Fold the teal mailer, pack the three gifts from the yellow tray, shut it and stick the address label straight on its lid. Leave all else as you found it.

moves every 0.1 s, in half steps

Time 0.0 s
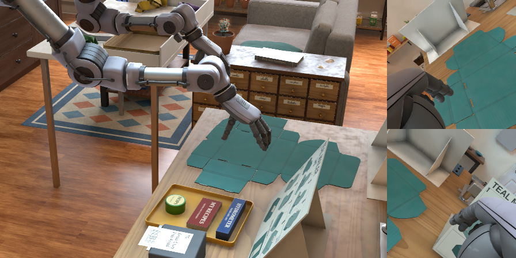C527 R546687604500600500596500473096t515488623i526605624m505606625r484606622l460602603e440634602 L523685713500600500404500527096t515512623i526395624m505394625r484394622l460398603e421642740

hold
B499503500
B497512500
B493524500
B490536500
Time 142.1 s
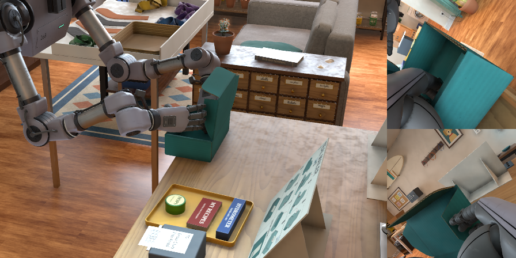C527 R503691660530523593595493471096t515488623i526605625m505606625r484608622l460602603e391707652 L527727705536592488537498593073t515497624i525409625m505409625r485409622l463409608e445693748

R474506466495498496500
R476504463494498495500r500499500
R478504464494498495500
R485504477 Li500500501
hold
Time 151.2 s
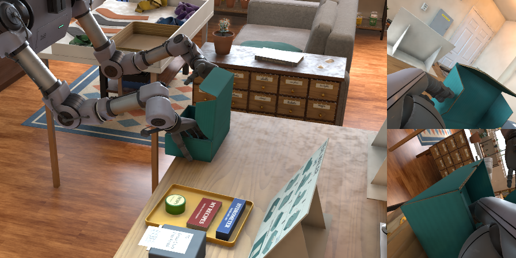C527 R510727656549586489520501598073t515503625i524591626m505591625r485591622l463587610e412699668 L518692715471526408406511533096t515512623i525399626m505393625r484394622l461400604e432705787

hold
hold
L497502503
L499502504
hold
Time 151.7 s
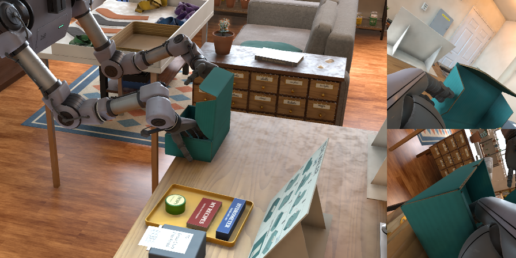C527 R510727656549586489520501598073t515503625i525591625m505591625r485591622l463587610e412699668 L518692715471526408406511533096t515512623i525399626m505393625r484394622l461400604e432705788

Ri500501501
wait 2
R496512502t500502500i499494501m500497500r500497500l500498500 L488502508
R496500502t500504500i499495500m500495500r500495500l501496500 L480504515
R496488502i500496500m500495500l501497500 L478506518
R498478499t500504500i500497500m500495500r500495500l500501499 L479504516
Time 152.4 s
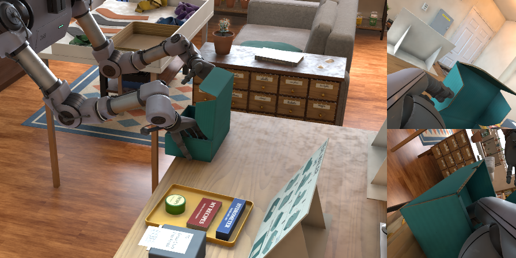C527 R509726657548587488520503598065t515506625i524587626m505587625r486587622l465581611e413699669 L515693718471526408406511533096t515512623i525399626m505393625r484394622l461400604e429705791

R501482498498500496500t500504500i500495500m500495500r500495500l499503498 L480504515
R501494498m500495500r500495500l499503498 L482504519498502499500
R498500499499498494500t500504500m500495500r500495500l498508498 L481506523
R500500497t499504500i500495500m500495500r500495500 L483506524
R501502496499498494500t499504500i500495500m500495500r500495500 L484504529
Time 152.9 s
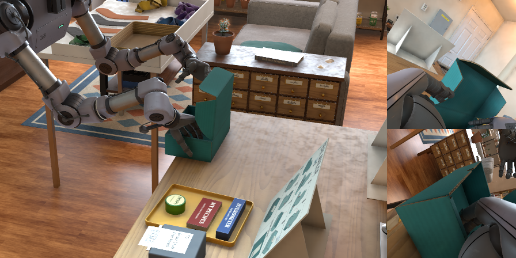C527 R509724656551585487520503598054t515511625i524581626m505580625r486580622l464585610e412699669 L510694723470526408406512533096t515512623i525399626m505393625r484394622l461400604e425705800

R500502497499498494500t500504500i500495500m500495500r500495500 L485504531
R498502499501498496500t500504500i500495500m500495500r500495500 L486506535
R500502497501498496500t500504500i500495500m500495500r500495500 L488506537
R501500496499498494500t500504500i499495500m500495500r500495500 L490504538
R501500496499498494500t500504500i499495500m500495500r500495500 L488506537
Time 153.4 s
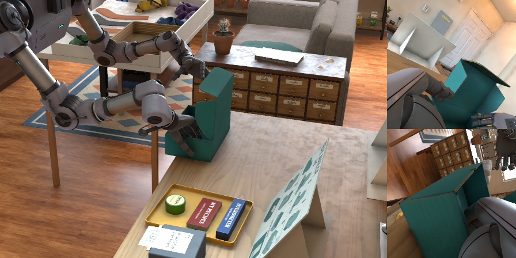C527 R509724655556582488518502598040t515517625i523573626m505572625r487572622l463588609e410700668 L506695733470526408407512533096t515512623i525399626m505393625r484394622l461400604e422701814

R500500497499498494500t500504500i499495500m500495500r500495500 L490506538
R500500497501498496500t500505500i499494500m500495500r500495500 L491506534
R500500497501498496500t500505500i499494500m500495500r500495500 L495504522
R500502497499498494500t500505500i499494500m500495500r500495500
R500502497499498494500t500505500i499494500m500495500r500495500
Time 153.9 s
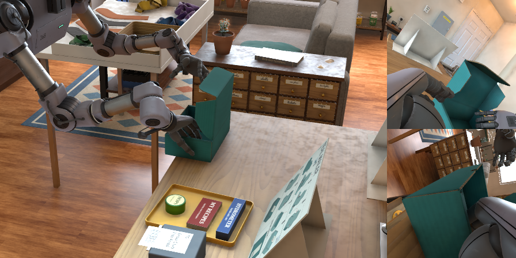C527 R510724655560579490516501599026t515524625i522564626m505564625r488565622l463588609e409701666 L504696740470526408406512533096t515512623i525399626m505393625r484394622l461400604e420696823

R500502497499496494500t500505500i499494500m500495500r500495500
R500500497t500505500i499494500m500495500r500495500
R501500496501498496500t500505500i499494500m500495500r500495500
R501500496499498494500t500505500i499494500m500495500r500495500
R498502496499498494500t500505500i499493500m500495500r500494500
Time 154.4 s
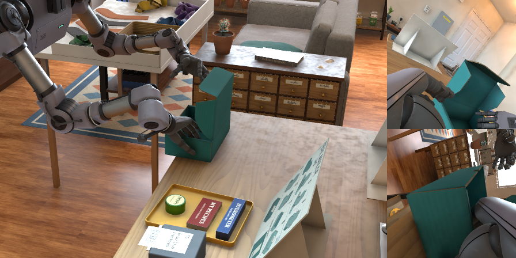C527 R510724654564576491513500599011t515531625i521556626m505557626r488557622l463588609e407702665 L504696740470526408407512534096t515512623i525399626m505393625r484394622l461400604e420696823

R500500497501498496500t500505500i500498499m500494500r501494500
R500500497501498496500t500502499i500496498m500499499r501494500
Rt501513495i499491496m500498498r501494500
Rt503524490i499485494m500496497l500499500
Rt504531486i498482492m500493496r500495497
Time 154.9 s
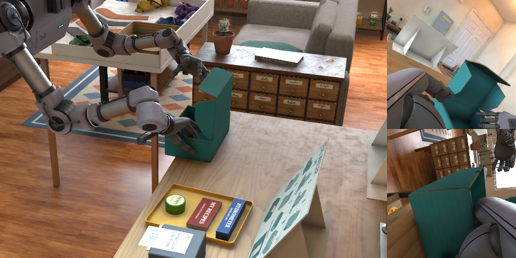C527 R510724653566575492512500599005t515534624i521554626m505553624r489551623l463588610e406702664 L504696740470526408407512534096t515512623i525399626m505393625r484394622l461400604e420696823

Rr500494497
Rt503529488i498482492r501493497
Rt503528488r500494497
R503498500r501493497 L501500498
Rm500494497
R503498500 L501498498
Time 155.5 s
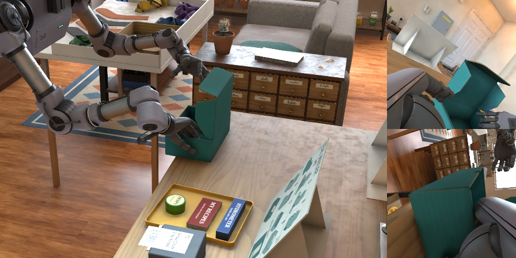C527 R510723653566575492512500599004t515534624i521554626m505553624r489550622l464584611e406702664 L504696740470526408407512534096t515512623i525399626m505393625r484394622l461400604e420696823

hold
hold
hold
R503500484500494500500
R505500465500488500500
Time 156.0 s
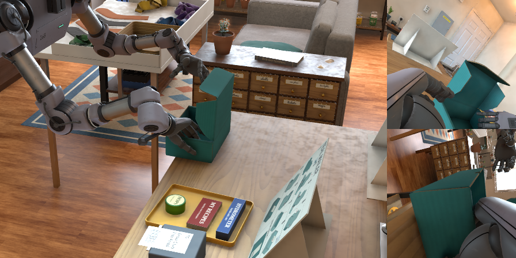C527 R511723651566575494509500600004t515534624i521554626m505553624r489550622l464584611e407702662 L504696740470526408407512534096t515512623i525399626m505393625r484394622l461400604e420696823

R512500445500482500500
R513500433500476500500
R514500426500472500500
R514500423500472500500
R514498426500474500500
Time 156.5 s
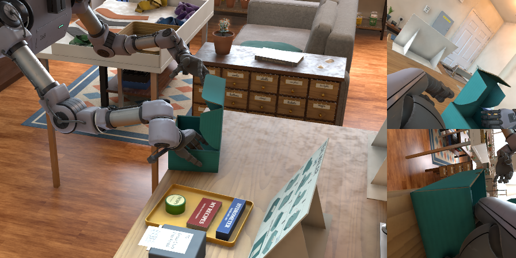C527 R514724635566575508488500599004t515534624i521554626m505553624r489550622l464584611e416690642 L504696740470526408406512533096t515512623i525399626m505393625r484394622l461400604e420696823

R516498430500474500500
R514498442500478500500
R509500458500484500500
R501502480500490500500r501492496
hold
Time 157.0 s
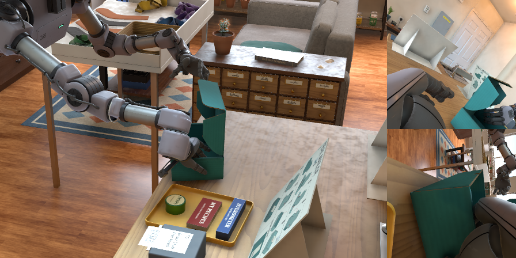C527 R517723622564574520470500595004t515534624i521554626m505553624r489550622l464584611e430667631 L505696739470526408407512533096t515512623i525399626m505393625r484394622l461400604e420696823

R497502500
hold
B501500500
B510497502
B524494504
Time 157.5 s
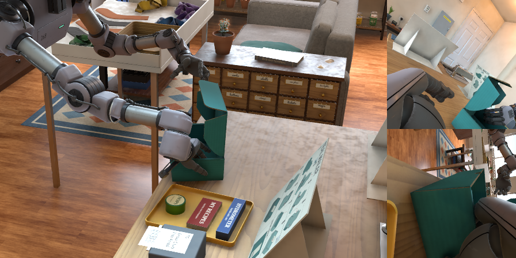C527 R518724621564574520470500595004t515534624i521554626m505553624r489550622l464584610e432667631 L506696739471526408406511533096t515512623i525399626m505393625r484394622l461400604e421696822

B535491505
B536491505
B527493504
hold
R491506505
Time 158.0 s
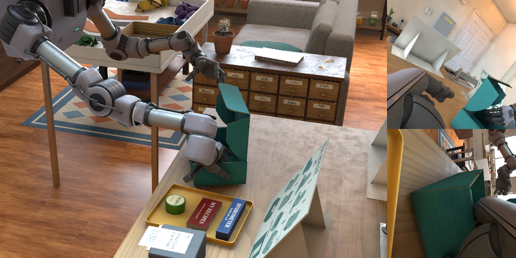C527 R533723615564574521468500595004t515534624i521554626m505553624r489550622l464584610e447667624 L519696733472526408406512532096t515512623i525399626m505393625r484394622l461400604e433696815

hold
hold
hold
hold
hold
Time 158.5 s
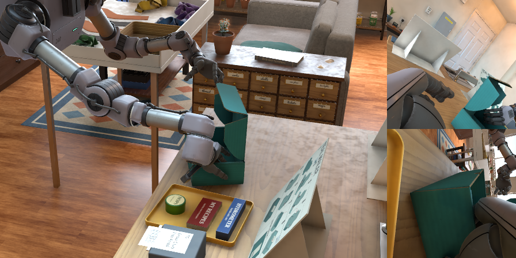C527 R532723616564574521469500595004t515534624i521554626m505553624r489550622l464585610e446667624 L518696734472526408406512532096t515512623i525399626m505393625r484394622l461400604e432696815

Rt502520493i499487495m500496499r500494497l499501500
Rt501506499i500496499m500499500r500498499
Rt500499500i500501500m500501500r500501500
hold
Rt500500499m500501499r500501500
Rt500500499i500501500m500501500r500501500l500501500
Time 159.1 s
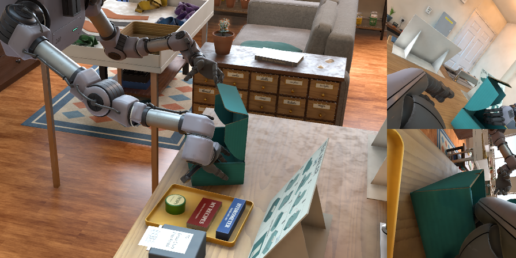C527 R532723616564574521469500595008t515532624i521556626m505554625r489551623l464586610e446667624 L518696734472526408406512532096t515512623i525399626m505393625r484394622l461400604e432696815

Rt500497500i500503500m500503500r500503500l499503499
Rt500493500i501509499m500509500r499508500l498507498
Rt500489500i501515499m500513500r499517501l498510496
Rt500489500i501514499m500514501r498518499
Rt500489500i501512500m500513501r499512499l498511495
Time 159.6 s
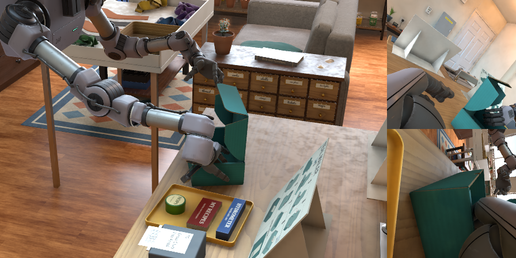C527 R532723616564574521469500595031t515522624i522569625m505566625r488566623l462592608e446667624 L518696734472526408406512532096t515512623i525399626m505393625r484394622l461400604e432696815

Rt500490500i501510500m500512500r499511499
Rt500489500i501510500m500512500r499512500l498508496
Rt500489500i501511500m500512500r499513500
Rt500490500i501510500m500510500r499512500
Rt500494500m500507500
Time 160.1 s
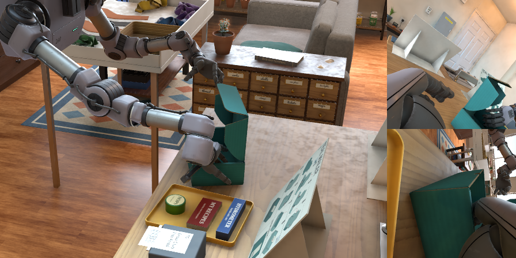C527 R532723616564574521469500595063t515506624i524585625m505585625r486584622l461601604e446667624 L518696734472526408406512532096t515512623i525399626m505393625r484394622l461400604e432696815

Rt500498500
Rt500501500
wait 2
R500498500
hold
R496494499
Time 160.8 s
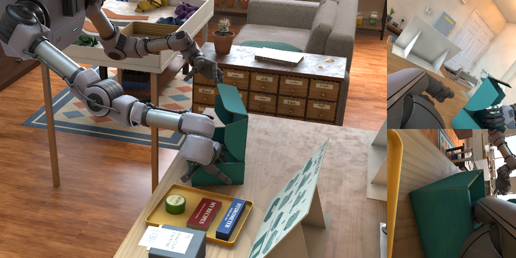C527 R532723616564574521469500595068t515505624i524588625m505588625r486588622l461601604e446667624 L518696734472526408406512532096t515512623i525399626m505393625r484394622l461400604e432696815

R481476498
R465456495
R454438490
R452430486502504501500
R461438475510518510500
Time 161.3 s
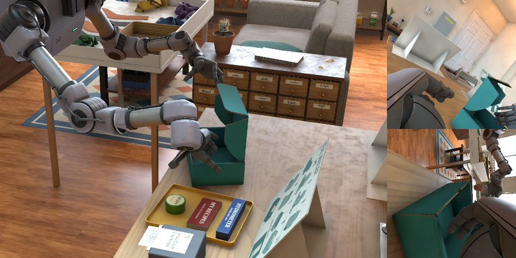C527 R523710614564575520470500595068t515505624i524588625m505588625r486588622l461601604e433680621 L518696734472526408406512532096t515512623i525399626m505393625r484394622l461400604e432696815

R474452466520536519500
R486466460525546523500
R495480462527550527500
R501488464527550527500l500501500
R501492464525552526500l500499500
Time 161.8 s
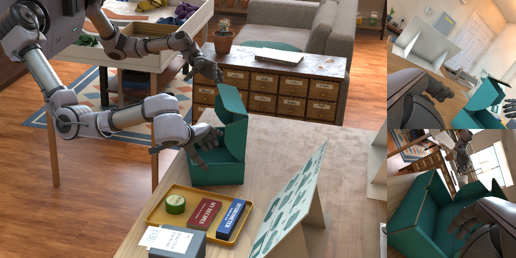C527 R519702603552585513514477596068t515505624i524588625m505588625r486588622l460601604e426681612 L518696734472526408406512532096t515512623i525399626m505393625r484394622l461400604e432696815

R499496466522550526500l500499501
R497496466524552527500
R493496468525552526500l501497502
R487500469525552526500l500498501
R483504470525550526500l500498501
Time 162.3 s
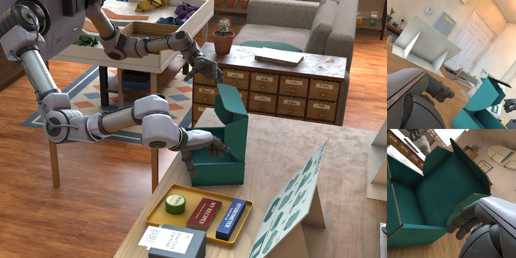C527 R516701594534593512564467569068t515505624i524588625m505588625r486588622l461598605e419683609 L518696734472526408406512532096t515512623i525399626m505393625r484394622l461400604e432696815

R479506472522550526500l500498501
R475506474522550526500
R468510476524552527500l500499500
R465512476525552526500l500498501
R465512476525550526500
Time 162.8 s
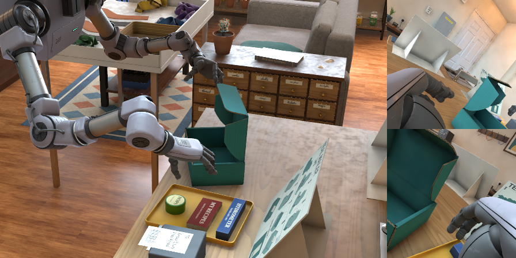C527 R508703587518596522595477522068t515505624i524588625m505588625r486588622l462595606e409687606 L518696734472526408406512532096t515512623i525399626m505393625r484394622l461400604e432696815

R464514478524550527500l500498501
R464520478524550527500l501498501
R468536482521542522500l501497501
R477546487514530514500
R488532493506516508500l500498501
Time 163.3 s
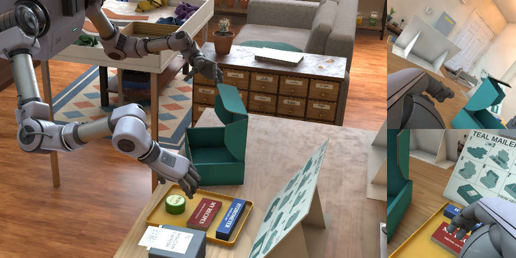C527 R499711582509593536598498479068t515505624i524588625m505588625r486588622l463591608e401689606 L518696734472526408406512532096t515512623i525399626m505393625r484394622l461400604e432696815

R497512497l500498501
hold
Rl501497501
hold
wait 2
R499498502502500501500
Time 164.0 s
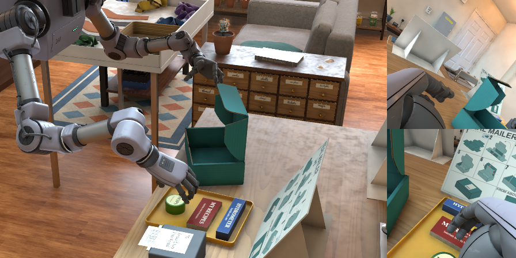C527 R499713582509593536597500478068t515505624i524588625m505588625r486588622l463588609e401690606 L518696734472526408406512532096t515512623i525399626m505393625r484394622l461400604e432696815

hold
R500500500500500500500
hold
hold
R497522500
R496544499
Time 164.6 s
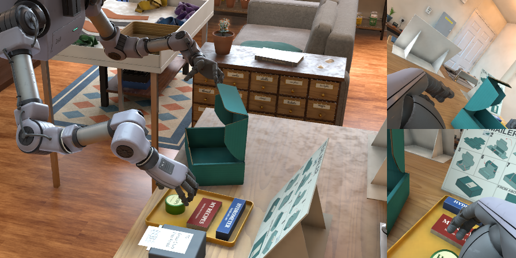C527 R498716582508593537597500478068t515505624i524588625m505588625r486588622l463588609e401690606 L518696734472526408406512532096t515512623i525399626m505393625r484394622l461400604e432696815

R497548500
R499540502
R500530500
R498524499
R498516499
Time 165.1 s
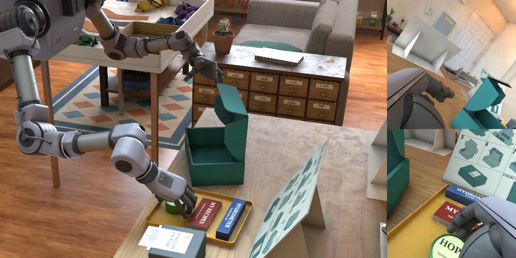C527 R498725582508593537597500478067t515506624i524588625m505588625r486588622l463588609e400693609 L518696734472526408406512532096t515512623i525399626m505393625r484394622l461400604e432696815

hold
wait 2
Rt499504500i500496500m500497500r500497500l501497500
Rt499506500i499494500m500495500r500496500l501495500
Rr500496500
Rt500505500i499495500m500495500r500495500l501496500
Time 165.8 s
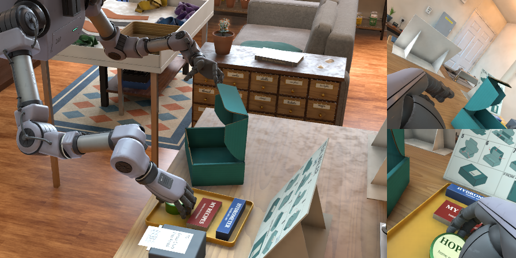C527 R498725582508593537597500478057t515511624i524583625m505584625r486585622l464583609e400693609 L518696734472526408406512532096t515512623i525399626m505393625r484394622l461400604e432696815

Rt500504500i500495500m500495500r500495500l501495500
Rt500504500i500495500m500495500r500495500
Rt501500500i500499500m500501500r500495500l501496500
Rt501506500i500498500m500499500r500496500
Rt501512499i500496500
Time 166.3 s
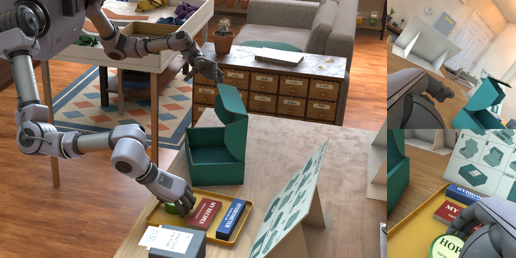C527 R498725582508593537597500478054t515512624i523580625m505582625r487577622l466577609e400693609 L518696734472526408406512532096t515512623i525399626m505393625r484394622l461400604e432696815

Rt501516498i500493499m500496499l500499500
R500488500t500514498
R500468500t501514498i499490499m500493499r500498500l500498500
R500444500
R501428498
